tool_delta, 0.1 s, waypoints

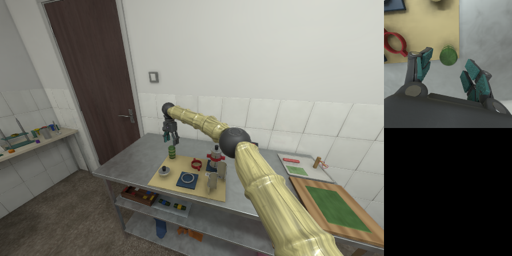R -145 446 789, 1 100 0, -81 0 58, 74. Base. Camera 593, 0 40 92, 100 0 0

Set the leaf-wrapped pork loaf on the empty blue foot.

R501501538 B500500500
